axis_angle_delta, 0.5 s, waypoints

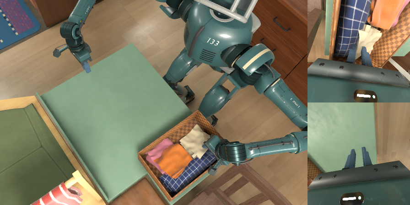R 518 -256 81, 0 25 -97, -1 -97 -25, 20. L 323 332 63, -1 -41 -91, 13 -91 40, 17. Base. Camera 734 437 1212, -28 -31 -91, -79 61 4

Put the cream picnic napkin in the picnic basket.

right position: 0.1 0.0 0.0
left position: -0.1 0.6 1.4; rotation: -0.17 -0.97 0.18 0.2
base: 0.0 0.0 0.0
